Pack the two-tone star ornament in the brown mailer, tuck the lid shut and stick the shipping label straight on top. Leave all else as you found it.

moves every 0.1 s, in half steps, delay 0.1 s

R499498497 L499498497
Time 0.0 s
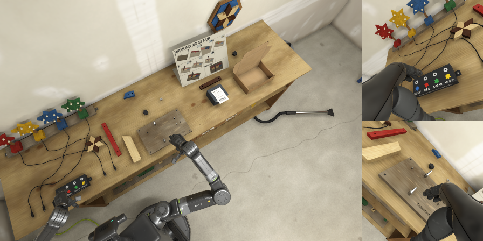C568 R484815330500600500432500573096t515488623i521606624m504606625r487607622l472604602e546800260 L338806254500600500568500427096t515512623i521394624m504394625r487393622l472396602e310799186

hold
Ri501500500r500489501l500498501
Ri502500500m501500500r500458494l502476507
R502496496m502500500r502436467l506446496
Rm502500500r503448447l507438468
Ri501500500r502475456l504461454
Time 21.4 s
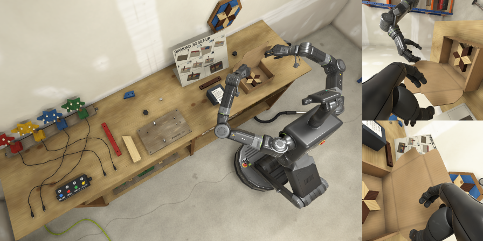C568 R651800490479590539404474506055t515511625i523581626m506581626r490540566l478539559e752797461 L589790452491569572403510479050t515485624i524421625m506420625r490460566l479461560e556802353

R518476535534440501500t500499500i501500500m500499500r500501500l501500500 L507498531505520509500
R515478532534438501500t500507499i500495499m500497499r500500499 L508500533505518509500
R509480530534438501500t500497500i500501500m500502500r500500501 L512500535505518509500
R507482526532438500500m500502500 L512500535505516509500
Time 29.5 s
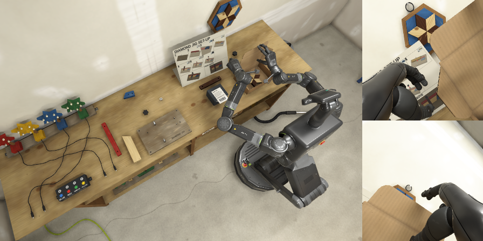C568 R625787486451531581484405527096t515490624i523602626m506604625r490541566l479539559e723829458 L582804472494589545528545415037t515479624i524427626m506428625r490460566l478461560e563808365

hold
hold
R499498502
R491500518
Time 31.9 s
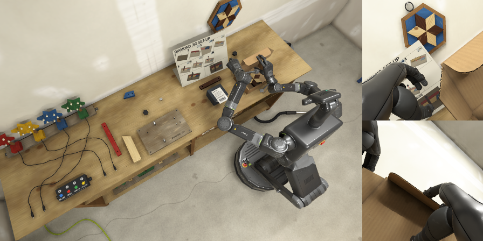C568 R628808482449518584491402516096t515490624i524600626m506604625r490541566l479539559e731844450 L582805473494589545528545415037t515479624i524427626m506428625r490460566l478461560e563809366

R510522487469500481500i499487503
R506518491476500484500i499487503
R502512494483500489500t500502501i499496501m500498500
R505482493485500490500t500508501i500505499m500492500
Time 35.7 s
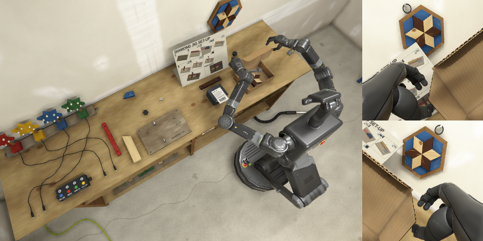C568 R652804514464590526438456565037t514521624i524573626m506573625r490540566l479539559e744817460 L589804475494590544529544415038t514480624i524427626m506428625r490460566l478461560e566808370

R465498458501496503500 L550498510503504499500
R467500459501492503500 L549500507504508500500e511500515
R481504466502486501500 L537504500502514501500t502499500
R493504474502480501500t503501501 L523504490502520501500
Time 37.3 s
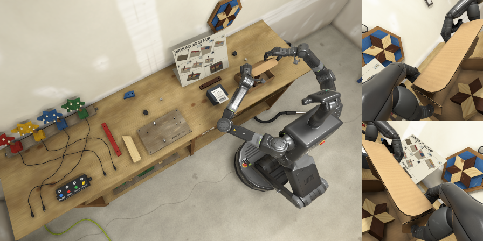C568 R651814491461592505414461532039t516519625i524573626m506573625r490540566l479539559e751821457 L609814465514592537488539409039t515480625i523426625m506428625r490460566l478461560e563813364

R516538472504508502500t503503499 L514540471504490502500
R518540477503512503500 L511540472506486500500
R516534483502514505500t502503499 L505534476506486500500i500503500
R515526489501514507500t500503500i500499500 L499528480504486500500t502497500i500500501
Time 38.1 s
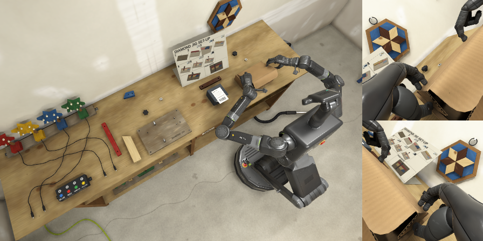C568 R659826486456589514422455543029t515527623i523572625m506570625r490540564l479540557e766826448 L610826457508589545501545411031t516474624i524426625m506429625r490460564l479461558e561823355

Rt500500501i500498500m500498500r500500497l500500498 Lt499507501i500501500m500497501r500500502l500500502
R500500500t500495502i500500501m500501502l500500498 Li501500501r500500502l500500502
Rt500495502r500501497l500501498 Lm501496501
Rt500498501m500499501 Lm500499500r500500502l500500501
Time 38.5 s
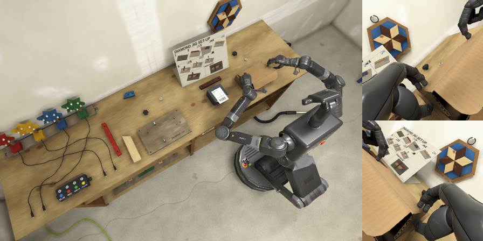C568 R659826487456589514422455543024t515530623i524569625m506568624r490540561l479540555e768826448 L609827457507589545502545411036t515478624i524427626m506427625r490460565l479461559e561824354

Rt499491501i500504501m500506501r500500505l500499504 Lr500500501
Rm500507501
Ri500505500
Rm500501500l501500502 L498482473499502502500
Ri500500499 L498460441496506505500i500500499
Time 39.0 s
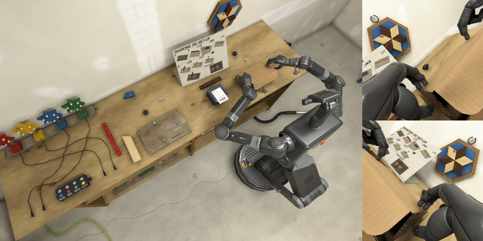C568 R659827487457589514422455543038t514521624i524574626m507574626r490540565l478539558e768826448 L609827457507589545502545411038t515479625i524427626m506426625r490460566l479461559e561824354

Ri500499500 L512444418493506508500
R500496496i500498500 L536446416490504509500
L563456439490494509500
Ri500498500 L586468470493482508500
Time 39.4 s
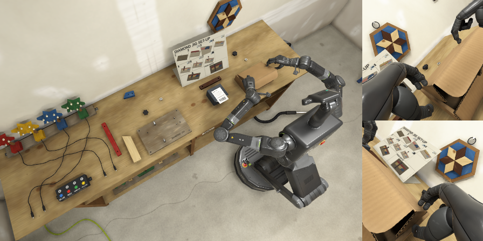C568 R659827487457589514422455543039t514520624i524574625m506573626r490540566l479539559e768826448 L612818443505591541498541409038t515479625i524427625m506426625r490460566l479461559e557817350

L593482510494472504500e559464625
Ri500498500 L593494538497466501500e581468635
L589502558500466500500e597472628
Ri500498500 L588506564500470500500e600468610
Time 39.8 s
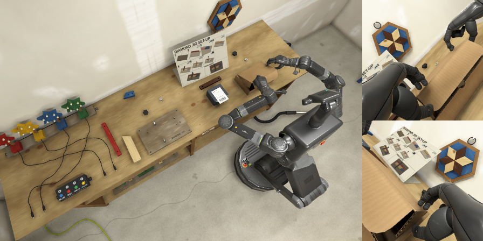C568 R659827487457589514422455543039t514520624i524574626m506573626r490540566l479539559e767826448 L629814443495593537512538408038t515479625i524427625m506426625r490460566l479461559e568811372

Ri500497500 L583512566500476500500e598472589
L576520563502482501500e591486569
R504496517500496494500 L553520545502488501500
R512490544497490486500 L524510521
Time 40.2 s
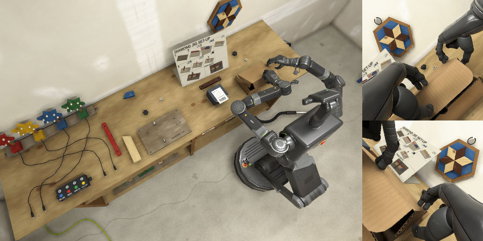C568 R659827487457589514422455543038t514520624i524574626m506573626r490540566l479539559e767826448 L646817457488593536529537412038t515479625i524427625m506426625r490460566l479461559e587806391

R504488564498486480500 L503502503500500500500i499501501
R487494570496486477500i500501500
R471504572497486475500
R466510573497486475500 L499500497i500501500
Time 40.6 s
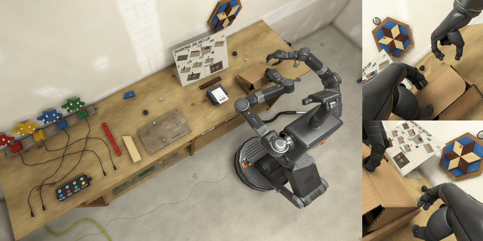C568 R660826498467594509414466537037t514520624i524571626m506573626r490540566l479539559e759823454 L649818460487593536530538413038t515479625i524426626m506426625r490460566l479461559e591806394

R461522558498488478500i500501500
R460536540499490482500
R467546508501494487500 Li500501500
R477548478
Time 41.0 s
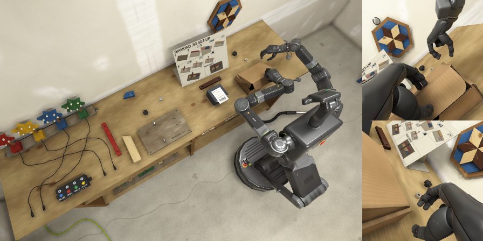C568 R653831510481598504406481530038t514520624i524573626m506573626r490540566l479539559e741820460 L649819460487593536530538413038t515479625i524427626m506426625r490460566l479461559e591806394

R487536469 L496502505
R495516481 L490508513
L483514521
L481516525
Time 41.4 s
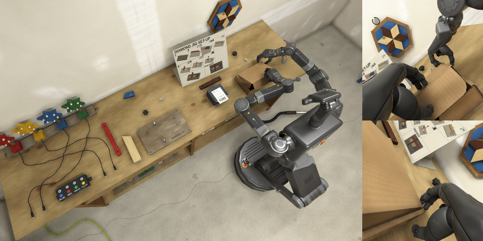C568 R650839507484599505406483529038t514520624i524573626m506573626r490540566l479539559e740824459 L648820461487593535530538412039t515481625i524427626m506426625r490460566l479461559e590807393

L481516525
L484516524t500497499i500501499
L487520516506500502500t500495499
L494524504514500503500
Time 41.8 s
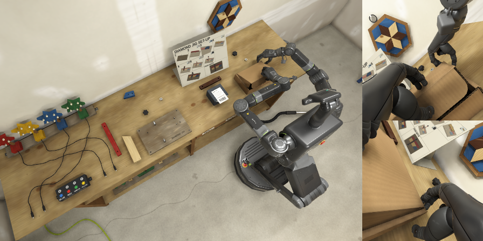C568 R650839507484599505406483529039t514520624i524574626m506573626r490540566l479539559e740824459 L645822466487593535530537412042t514484625i524427625m506426625r490460566l479461559e590808393

L499526493519500506500t501493499
Ri500498499 L502528490519500506500t502492500e493518491
L508518481519500506500t502492500
L515506469517500505500t502492500i500500501
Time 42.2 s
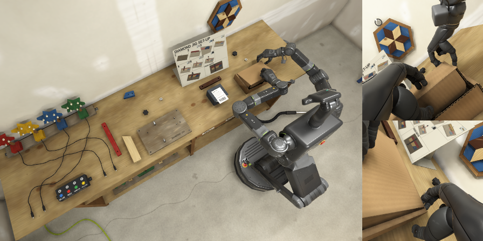C568 R650839507484599505406483529039t514520624i523574626m506573626r490540566l479539559e740824459 L645827466484588545529547417041t514483624i524427625m506426625r490460566l479461559e588812391

Ri501498500 L521496459515500506500t502492500m500502500
L524494456513500505500t502494499
L518516466521500506500t500498500i500503500
Ri500501500 L508546480529500509500t499504500e503528493
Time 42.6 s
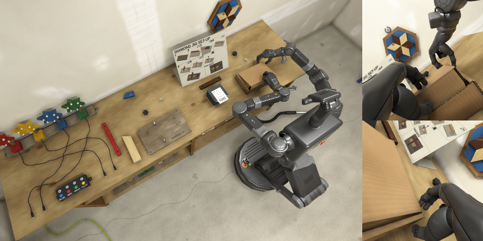C568 R650839507484599505406483529038t514520624i524572625m506573626r490540566l479539559e741824459 L648827460481582554526557422033t516475624i524426626m506426626r490460566l479461559e589814391

L502556490525500508500e499530491
L499544497513500505500t499505500e500522494
L497530501506500502500i500502499m501502499e500516494
L497526503e500512496
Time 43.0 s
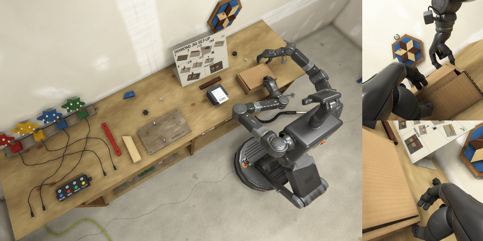C568 R650839507484599505406483529038t514520624i524573625m506573626r490540566l479539559e741824459 L649835458477571566523570432037t515478624i524427626m506427625r490460566l479461559e589819390

L496520500
L497512501500500500500
hold
hold
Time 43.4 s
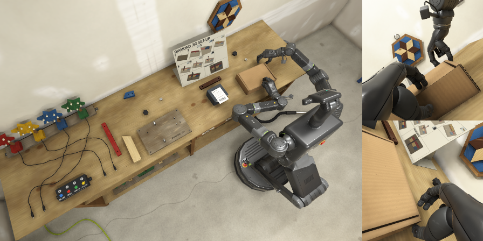C568 R650839507484599505406483529038t514520624i524573625m506573626r490540566l479539559e740824459 L649839458477570568523571434038t515480624i524428625m507427625r490460566l479461559e589821389

R502474505 L496454498t500499500m499502500
R506450513 L491408494500500500500m499502501e490454509
R509434515 L470390483502498501500i500499501m499500501e475442498
R511436509t501498500i500503500m500503500 L447412472500496500500t500500501i500502500m500502500e456452480
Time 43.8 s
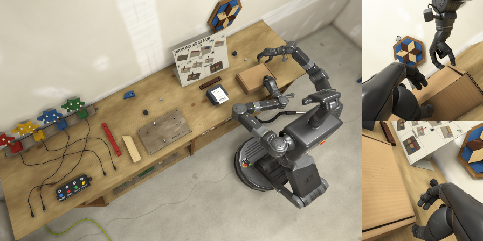C568 R651834509484599505406483529038t514520624i524573625m506573626r490540566l479539559e740821460 L648830458477570567523571434037t515480624i524428625m506428625r490460566l479461559e588817390

R514436503502502501500t501495500i500505500m500505500 L421438461498494499500t500495499i500502500e437468457
R518438499 L402464454496492498500t501485497i499507499m500507498r500499498l500500498e425482439
R522442494501504503500t500497500 L395482451496490498500t500496499i500501500m500501500r500499500l501500500e420490426
R528444490501506503500 L393488450496490498500t501491498i499505499m500504499r500500499l500500499e424492417
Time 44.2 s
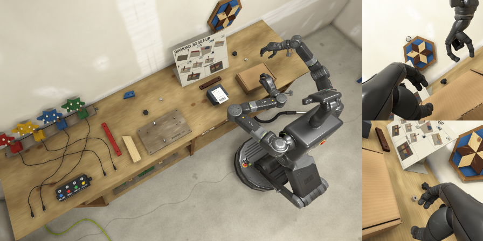C568 R653822510483598505406482529046t515517625i524577625m507578626r490540566l479539559e739815462 L634817451474571566526570434029t515475624i524431625m506431625r490460566l479461559e576809382

R534450479502510505500 L395492451496490498500t499506501i500498500m500497501r500500501l500500501e427492408
R542456472504514506500 L395494451496492498500l500500501e432494397
R544464466505516509500 L394498448494492498500t499507502e438494386
R544466466505516509500 L396502447494492498500t500503501i500498501e447492381
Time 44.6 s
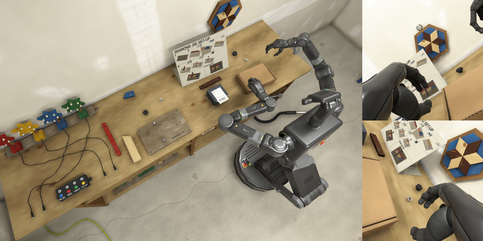C568 R660812507480598508409479535048t515516625i524578625m507578626r490540566l479539559e746813461 L612816441471573562531568434027t515473623i523432625m506431625r490460565l479461559e561808363

R545470464504518510500 L397506445496492498500e456492374
R547472463504518510500 L398510443498492499500e467492368
R549476459504520510500 L399514440496492498500e476492358
R546478461505520509500 L406518438499494497500e490490360
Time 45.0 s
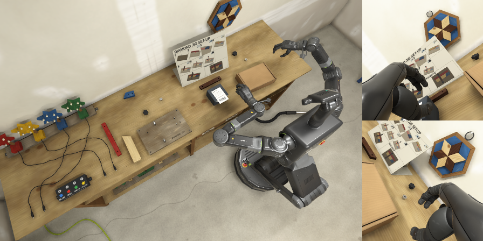C568 R669806500475596515416471546048t515516625i524578625m507578626r490540566l479539559e759813456 L591817430469575558535566434032t515476624i523430626m506430625r490459566l479461560e552806337

R543482463505518509500 L419524439498496499500e501490371
R536484469503514508500 L434528445498496499500
R527488476502510505500 L454522460
R517492485501506503500 L474514474
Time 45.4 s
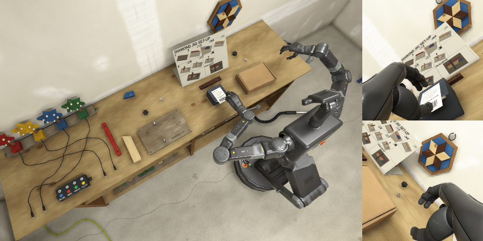C568 R679802493471593522425463555048t515516625i524578625m507578626r490540566l479539559e773811449 L573823417467576556538564434031t515476624i523430626m506430625r490459566l479461560e552804307

R509496493 L487506488
hold
R501498498500500500500
L501498498
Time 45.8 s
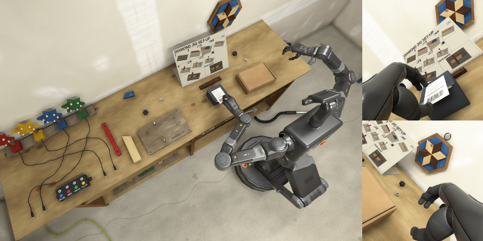C568 R680802492470593523427462557048t515516625i524578625m507578626r490540566l479539559e775810448 L570824415467576556538564434031t515476624i523430626m506430625r490459566l479461560e553804304

hold
L499504502
L497516507
L493526512
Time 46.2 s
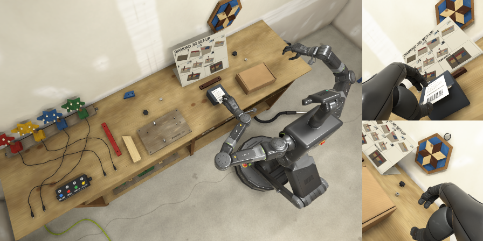C568 R680801492470593523427462557048t515516625i524578625m507578626r490540566l479539559e774810448 L570825416467577556538564434031t515476624i523430626m506430625r490459566l479461560e553804305

L490526515
L488520519
R501498498 L488514523
L490508520
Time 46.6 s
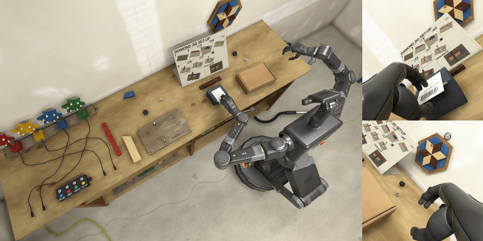C568 R680802492471593523427462557048t515516625i524578625m507578626r490540566l479539559e774810448 L568830419468577555539564434031t515476624i523430626m506430625r490459566l479461560e552806307

hold
hold
hold
Lt500495500i500506500m500505500
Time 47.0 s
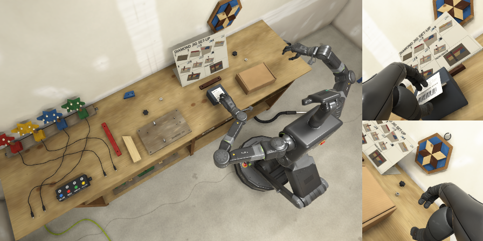C568 R680802492470593523427462557048t515516625i524578625m507578626r490540566l479539559e774810448 L567831421467577556538564434031t515476624i523430626m506430625r490459566l479461560e552807309

hold
Lt500495500i500506500
Lt500496500i500506500m500505500
Lt500496500i500506500m500505500
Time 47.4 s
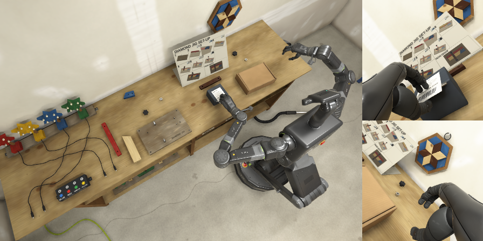C568 R680802492471593523427462557048t515516625i524578625m507578626r490540566l479539559e774810448 L567831421467577555539564434020t515471624i523437626m506435625r490459566l479461560e552807309

Lt500496500i500506499m500505500
Lt500496500i500507499m500505500
Lt500496500i500506500m500505500
Lt500496500m500505500
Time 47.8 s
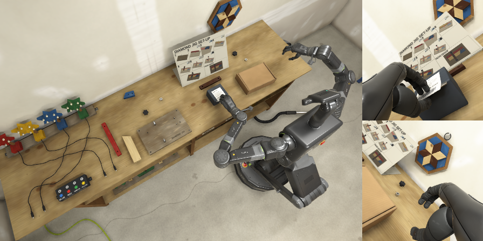C568 R680802492470593523427462557048t515516625i524578625m507578626r490540566l479539559e774810448 L567831421467577555539564434009t515467624i524444625m506441625r490459566l479461560e552807309

Lt500495500i500499500m500505500
Lt500501500m500505500
Lt500496499i500504499m500502499
Lt501492497i499507498m500503497r500500498l500500498
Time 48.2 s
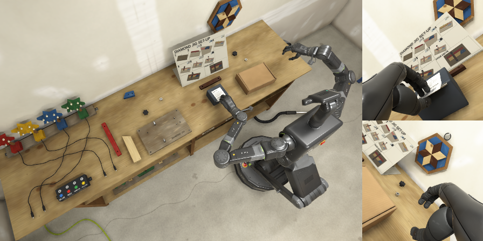C568 R680802492470593523427462557048t515516625i524578625m507578626r490540566l479539559e774810448 L567831421467576556538565434007t515466625i524444626m506444626r490459566l479461560e552807309

Lr500500497
Lm500504498l501500497
Li499506498r500500497
Li499507498r500500497l501499497
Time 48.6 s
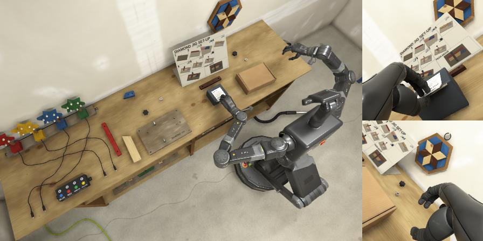C568 R680802492470593523427462557048t515516625i524578625m507578626r490540566l479539559e774810448 L567831421467576556538565434002t515462623i524446625m506445625r490460563l479461557e552807309

Lt501493498i498507498m499505498
Lt501492498i498508497r500500497l500500498
R499498497 L500500500l500500498
R494502498499494497500 L498482506r500499497l500500498
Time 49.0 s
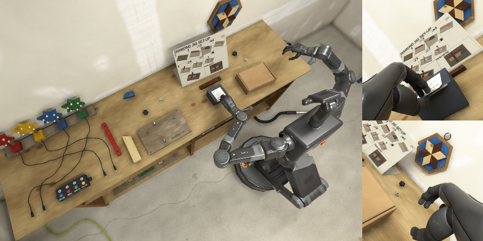C568 R680802492470593523427462557048t515516625i524578625m507578626r490540566l479539559e774810448 L567831421467576556538565434000t515461623i524446626m506445625r491460560l479460554e552807309

R488506497498488495500 L494464510t501493498m500504498l500499498
R486508498496486494500 L492450514i498508497
R484508496499486493500 L493444512t501494498r499499498l500499499e497476514
R484508496499486493500 L499422513506500502500l500499499e496472516
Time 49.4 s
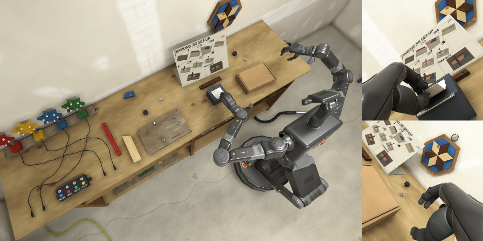C568 R678803492472594519421466552048t515516625i524578625m507578626r490540566l479539559e772811450 L565824424468577555539564434000t515460623i524449625m506447624r491459557l479460552e551806311

R486508497497486492500 L509404515509500506500t501493498m500502500r499499499e495472524
R486508497496486494500 L530402523512502507500i499504499r500499499l500499499e495478545
R486508497496486494500 L551418534512502507500
R484510498499486493500 L574452545510502506500t501492497i498505498
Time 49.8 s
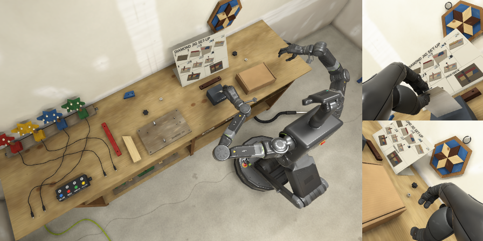C568 R675806491475596515415471544048t515516625i524578625m507578626r490540566l479539559e768812452 L569806428465572560536570438000t515460624i524450625m506447625r490458556l478458551e551800316

R486508498499486493500 L590480554509502506500
R486508497497484492500 L598496557509504504500e517510623
R486506497497484492500 L598500555509504504500e526508623
R485508494499486493500 L598500555511504505500e537508621
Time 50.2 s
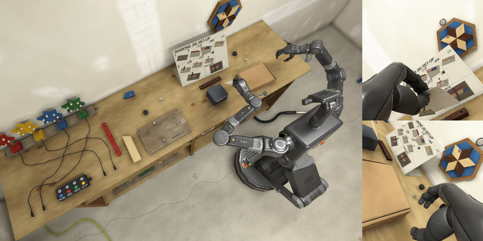C568 R672808491479597510409477535048t515516625i524578625m507578626r490540566l479539559e763812455 L586802440464567565532575442000t515460623i523450625m506447625r490457556l478458551e552801339

R484510496498486495500 L597500554509504506500e544510615
R484506496498486495500 L598498555509504506500e554508612
R484508496497486492500 L597500554509502504500e562508607
R483508495497486492500 L597500554509504504500e568506599
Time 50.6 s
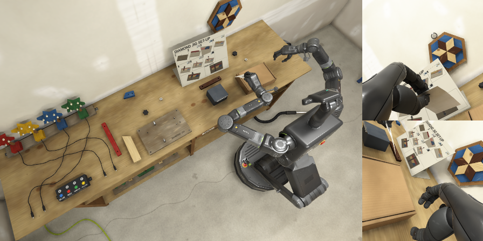C568 R669810490483598506405481526048t515516625i524578625m507578626r490540566l479539559e758813457 L607802452464561570528579445000t515460623i523450625m506447625r490457556l478458551e560802363

R483508495499486493500 L597500554509504504500e572504590
R483508495499486493500 L597504554509504504500e577506581
R484508496499486493500 L592510550509504504500e575510569
R484506496496488494500 L571532538507504505500e560522548
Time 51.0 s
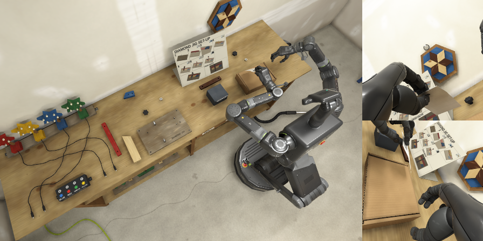C568 R666812490487599503402487516048t515516625i524578625m507578626r490540566l479539559e753813459 L626802464464556575525583450000t515460623i523450625m506447625r490457556l478458551e575803382

R486506497498490495500 L544552524e541532527
R489502495500492496500 L523548512504502502500e524528514
R493502495499494497500 L513530505e514518508
L506512500
